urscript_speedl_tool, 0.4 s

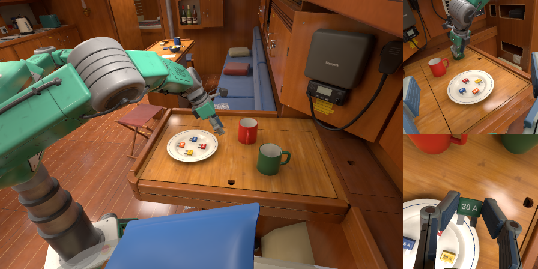R 41 449 657, 47 88 0, 2 0 -100, 29. L -331 273 861, 75 7 -66, -66 -2 -75, 116. Camera 577, -4 58 81, 100 6 0

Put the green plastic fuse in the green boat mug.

speedl(in_tool([0.186, 0.111, 0.102, 0.14, -0.06, -0.27]), a=5) # right
rq_move(203) # right
speedl(in_tool([0.000, 0.000, 0.000, 0.00, 0.00, 0.00]), a=5) # left
rq_move(0) # left
